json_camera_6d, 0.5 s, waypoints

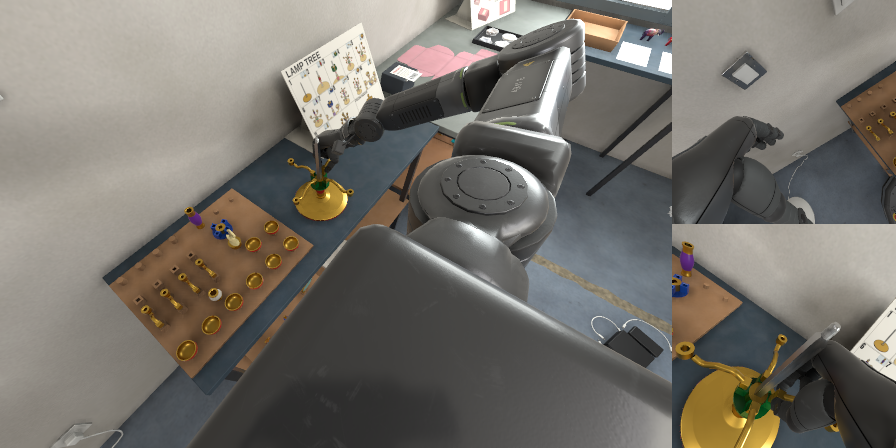R -33 -163 786, -11 58 81, -81 -52 26, 0, tips 15 37 124, 16 58 125, 6 44 63, -10 43 56, -22 41 51. L -510 93 129, 21 65 73, 79 33 -52, 96, tips 15 12 123, 21 -106 124, 4 -106 125, -13 -107 122, -28 -104 102. Base. Head -55 57. Camera 701, 0 -54 -84
{"right": {"position": [-0.033, -0.163, 0.786], "rotation": [-0.574, 0.629, -0.525, -0.812, -0.522, 0.262], "gripper": 0.000, "thumb": [0.015, 0.037, 0.124], "index": [0.016, 0.058, 0.125], "middle": [0.006, 0.044, 0.063], "ring": [-0.010, 0.043, 0.056], "little": [-0.022, 0.041, 0.051]}, "left": {"position": [-0.510, 0.093, 0.129], "rotation": [0.575, -0.687, 0.445, 0.790, 0.325, -0.520], "gripper": 0.096, "thumb": [0.015, 0.012, 0.123], "index": [0.021, -0.106, 0.124], "middle": [0.004, -0.106, 0.125], "ring": [-0.013, -0.107, 0.122], "little": [-0.028, -0.104, 0.102]}, "base": [0.000, 0.000, 0.000], "head": [-0.958, 0.994]}

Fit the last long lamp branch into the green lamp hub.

{"right": {"position": [-0.033, -0.162, 0.790], "rotation": [-0.574, 0.630, -0.523, -0.812, -0.521, 0.263], "gripper": 0.000, "thumb": [0.018, 0.061, 0.113], "index": [0.021, 0.033, 0.113], "middle": [0.006, 0.045, 0.063], "ring": [-0.011, 0.043, 0.056], "little": [-0.021, 0.041, 0.051]}, "left": {"position": [-0.511, 0.093, 0.130], "rotation": [0.575, -0.687, 0.445, 0.790, 0.325, -0.520], "gripper": 0.096, "thumb": [0.015, 0.012, 0.123], "index": [0.021, -0.106, 0.124], "middle": [0.004, -0.106, 0.125], "ring": [-0.013, -0.107, 0.122], "little": [-0.028, -0.104, 0.102]}, "base": [0.000, 0.000, -0.001], "head": [-0.958, 0.994]}
